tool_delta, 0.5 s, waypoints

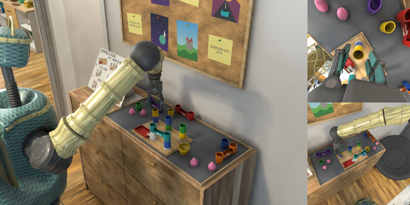R -15 892 1535, 0 100 0, 99 0 -16, 55. Base. Camera 1026, -1 49 87, 100 3 0

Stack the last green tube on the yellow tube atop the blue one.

R571439497500500500500 B500500500
